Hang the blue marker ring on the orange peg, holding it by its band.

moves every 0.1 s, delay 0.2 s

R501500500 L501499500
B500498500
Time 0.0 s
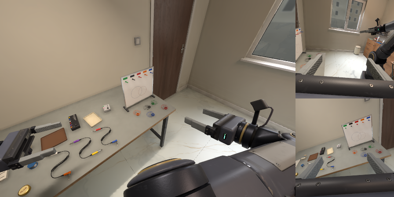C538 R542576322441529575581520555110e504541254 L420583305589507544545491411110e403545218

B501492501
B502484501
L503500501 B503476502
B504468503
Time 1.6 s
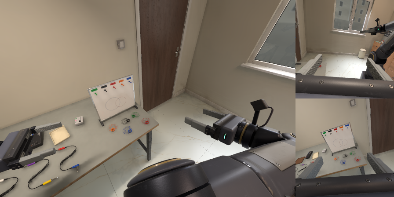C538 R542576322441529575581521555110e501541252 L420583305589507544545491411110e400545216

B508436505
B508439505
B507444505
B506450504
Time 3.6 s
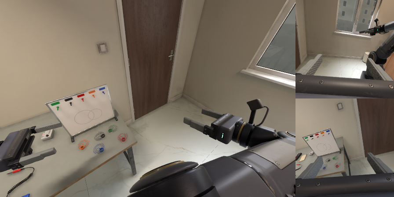C538 R541579325440531574580519557110e505541254 L420584305589507544545491411110e403545218

R483541530498491492500
R480541528497492492490
R476541526497492492500
R472540523497491491493
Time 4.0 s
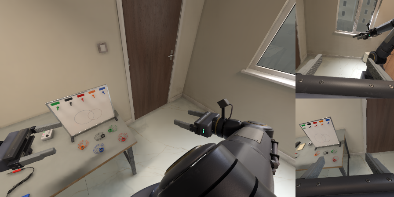C538 R534594337435539565574514566095e514538257 L420583305589507544545491411110e403545218

R469539520498491492500
R466537517498491492493
R463535513497492492500
R459535510497491491492e521499518
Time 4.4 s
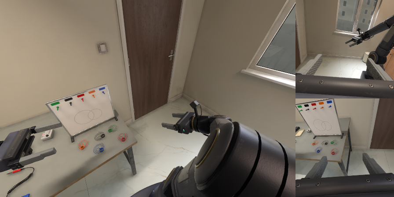C538 R521612347432550554565508575081e525536262 L420584305589507544545491411110e403545218

R458532506498491492500
R456531504498491492493
R455528501497492492500
R454527499497492492494
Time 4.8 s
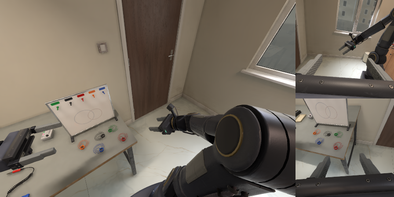C538 R503627351432560542555504583066e536535270 L420583305589507544545491411110e403545218

R454525496498491492500
R455523495498491492495
R462517495498493493500
R468512496499495495500
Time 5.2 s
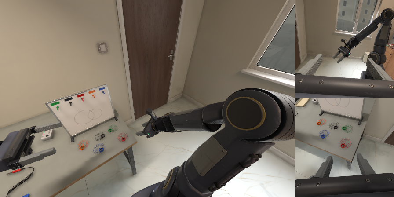C538 R483639350435570530543501590055e550539287 L420583305589507544545491411110e403545218

R472510495499495496500
R472511495499496497497
R468514493499497497500
R464515492500498498500
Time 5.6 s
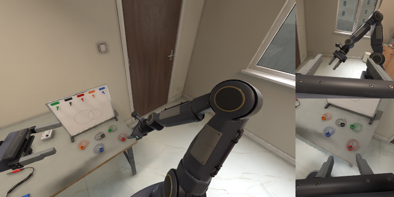C538 R469645348439576523535500593051e553544305 L420583305589507544545491411110e403545218

R459516491500498499500
R454518490
R453520490
R452522490e442513516
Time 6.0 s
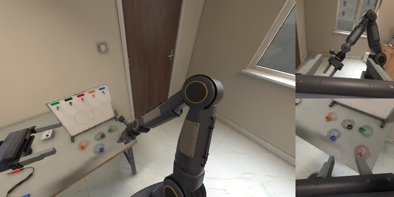C538 R452653345440577520533500595051e537546316 L420583305589507544545491411110e403545218

R455524491e444516513
R458527493e449521513
R465527496e458523513
R476522499e472521512
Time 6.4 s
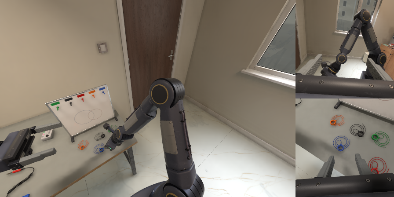C538 R432663342440578521532500595051e513551324 L420584305589507544545491411110e403545218

R488514500e486514509
Re495507505
hold
R501499499
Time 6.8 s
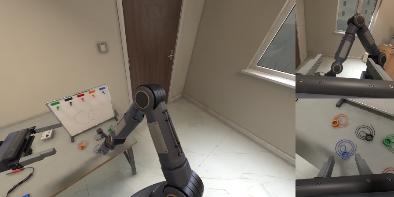C538 R423672341440578521533500595051e499560328 L420584305589507544545491411110e404545218

hold
hold
hold
R502498499
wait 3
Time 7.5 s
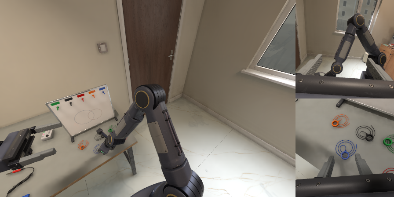C538 R423672341440577521533500595051e500560328 L420584305589507544545491411110e404545218

R494509502
R489518503
R488521503
R490518503
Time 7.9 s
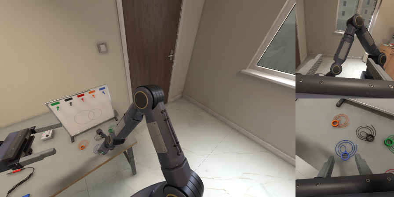C538 R421675342440577520533500595051e498561329 L420584305589507544545491411110e403545218

R493515502
R495512502500501500465
R498506501
R500503500
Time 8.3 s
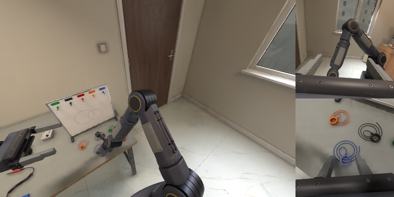C538 R417682343440578521533500594051e492569333 L420584305589507544545491411110e404545218

hold
hold
hold
hold
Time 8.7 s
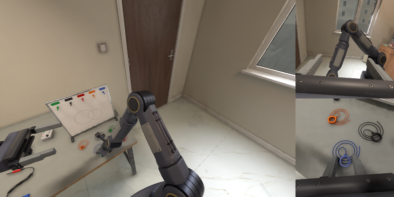C538 R416684343441578521534500594029e491571334 L420584305589507544545491411110e404545218

R501499499
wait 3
R501489500502498500500
R501477500505495499500
R501468499511488497500
